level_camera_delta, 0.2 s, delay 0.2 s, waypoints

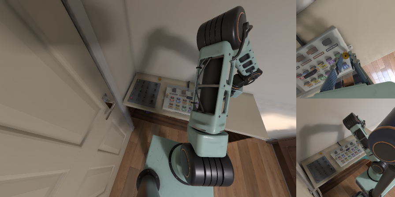R 479 606 358, 0 100 0, 87 0 -50, 24. Base. Camera 702, 0 84 54, 100 0 0

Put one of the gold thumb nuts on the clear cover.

R500501499499533501510 B500500500
